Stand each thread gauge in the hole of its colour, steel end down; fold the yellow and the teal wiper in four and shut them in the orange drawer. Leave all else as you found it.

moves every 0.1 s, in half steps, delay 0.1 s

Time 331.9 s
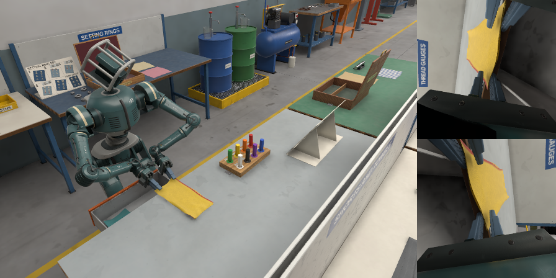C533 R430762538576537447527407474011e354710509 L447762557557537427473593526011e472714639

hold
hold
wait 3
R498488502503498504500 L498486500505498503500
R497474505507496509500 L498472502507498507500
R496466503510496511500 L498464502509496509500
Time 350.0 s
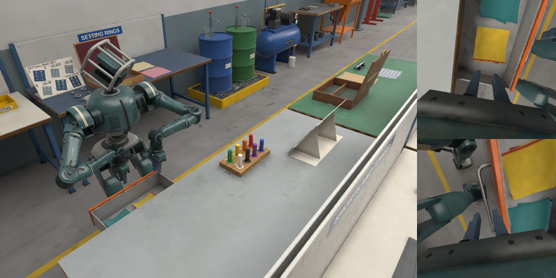C533 R372770567500600500572500431027e334707502 L423750562493599488427503569026e474697626

R496548501495498497500
R496560503493500495500
R498558502493500495500e500526512
R500554500493500493500e502522512
R502550498493500491500
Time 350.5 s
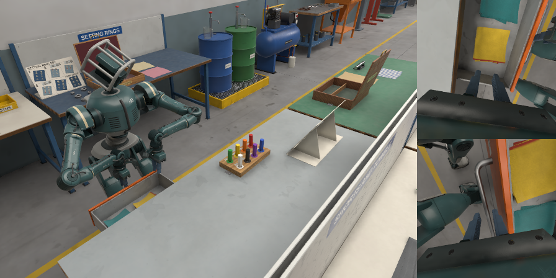C533 R372781567503600496572495431027e333713505 L423750562493599488427503569026e474697626

R502546498493500491500
R502544498493500493500
R502528498495500495500
hold
hold
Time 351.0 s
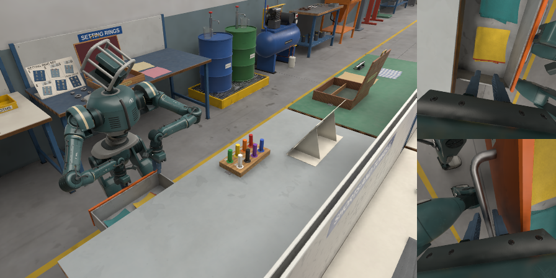C533 R372793567510599491572486432027e333718508 L423750562493599488427503569026e474697626

R500498500500500500473
hold
hold
hold
hold
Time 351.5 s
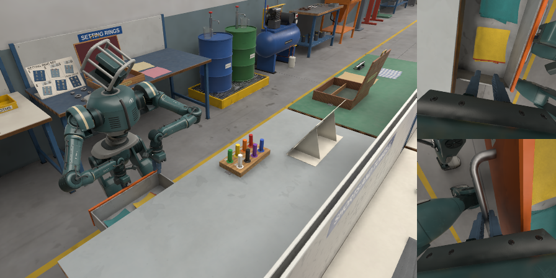C533 R372792567510599490572486432012e333718508 L423750562493599488427503569026e474697626

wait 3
R509500491498500498500
R520500481493500495500
R537500465488500488500
R550500453484500484500
R555500446481500482500
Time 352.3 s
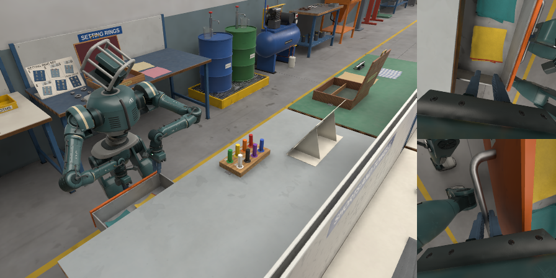C533 R376792563514598486571480432012e333717508 L423750562493599488427503569026e474697626

R553500446481498482500
R553500448483498480500e509488495
R553498448483498480500
R553498448481498480500
R551498448479498481500
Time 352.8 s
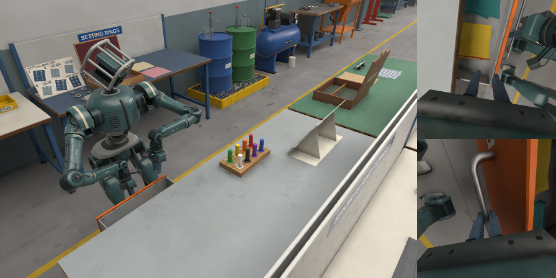C533 R388792551529592473566460436012e335715507 L423750562493599488427503569026e474697626

R551496448479498481500
R552496450479498481500
R551496448479498481500
R550496451479498481500e512500500
R548496453479498481500e514498500
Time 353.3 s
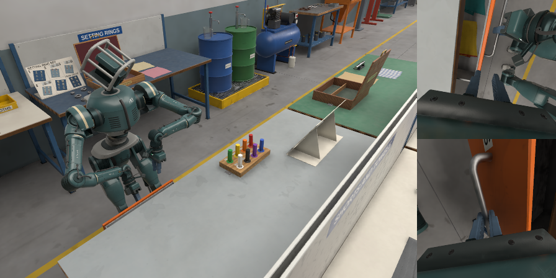C533 R400792540542580458558441444012e336716507 L423750562493599488427503569026e474697626

R548496453479498481500
R548494453481498480500
R544494455481498482500
R536494465486498486500
R525496474491498491500
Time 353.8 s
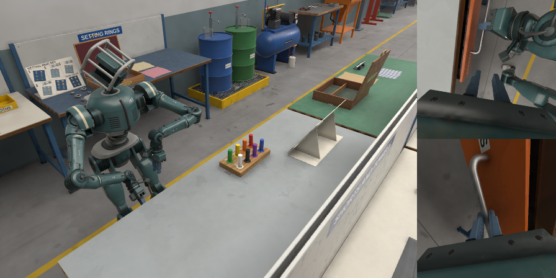C533 R411791530554566448547425454012e339717508 L423750562493599488427503569026e474697626

R519496479493498495500
R520496481494498497500
R518496481
R514496486
R511496488
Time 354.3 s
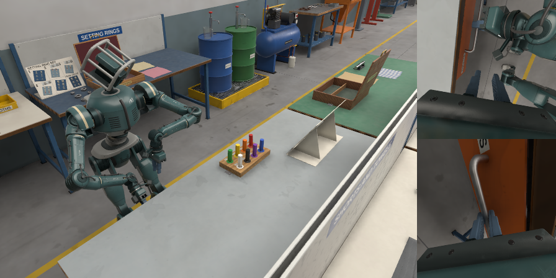C533 R415791526556563446545422456012e340717509 L423750562493599488427503569026e474697626

R511496488
hold
hold
hold
hold
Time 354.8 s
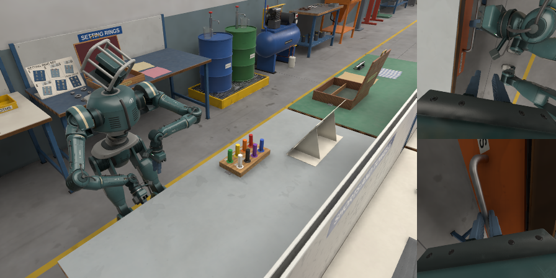C533 R417791524556562446545422457012e341717509 L423750562493599488427503569026e474697626

R502496498
R503496495e506494497
R505496495e508494497
R505496493e506494497
hold
hold
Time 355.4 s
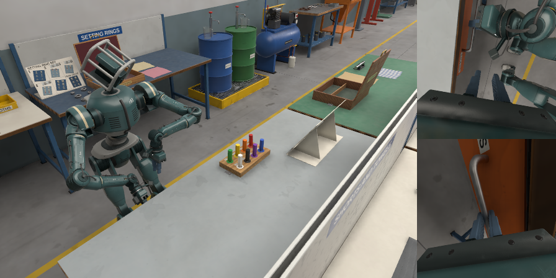C533 R417791524556563446545422457012e342716508 L423750562493599488427503569026e474697626

R501496496498500498518
R500496498
hold
R495500505 L500500502500500500540
R488490514 L499498508500500500540
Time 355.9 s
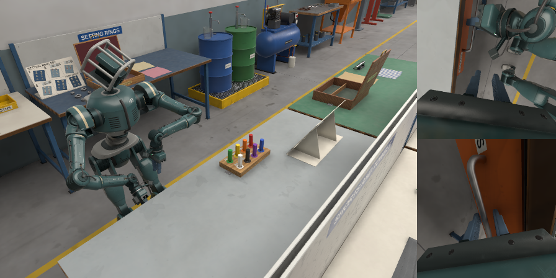C533 R417791524557562445544421457030e341716508 L423750562493599488427503569026e474697626

R477478523 L499494518500500500540
R464464535 L498490529500500500540
R457454542500500500540 L497488535500500500540
R451448551500500500540e485494494 L497488539500500500540
R447448556498500500540 L497488539500500500540
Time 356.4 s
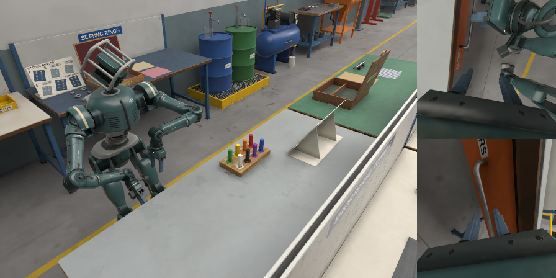C533 R410784531557562445544421457030e338716507 L422748567493599488427503569064e476697630

R449454554498500500540 L497488535500500500537
R452462547500500502540 L496490531
R461468538500500500540 L498492529
R470476530500500500540 L499494524
R482486519500500500535 L498496514
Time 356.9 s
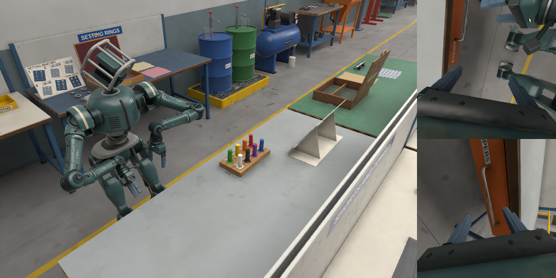C533 R397772543557562445545421457075e335717508 L422745576493599488427504569109e478696636

hold
hold
hold
hold
hold
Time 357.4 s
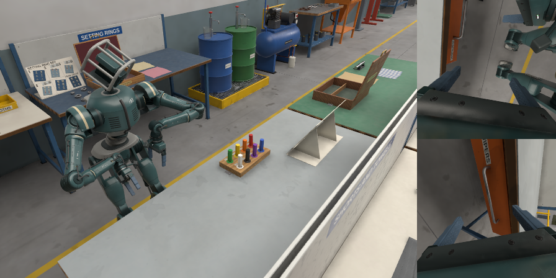C533 R395770545557562445545421457110e335718508 L421745578493599488427503569110e479695637

hold
hold
hold
hold
hold
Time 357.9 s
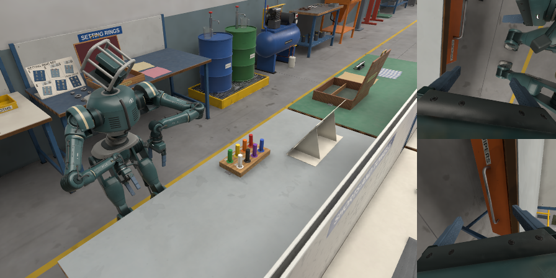C533 R395770545557562445545421457110e335718508 L421745578493599488427503569110e479695637

hold
hold
hold
hold
hold
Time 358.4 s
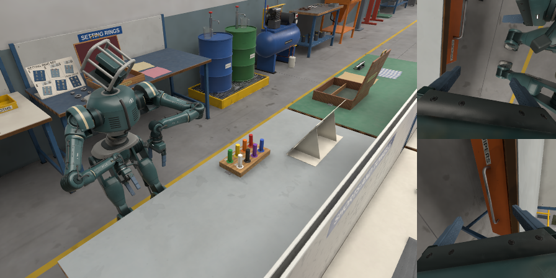C533 R395770545557562445545421457110e335718508 L421745578493599488427503569110e479695637

done
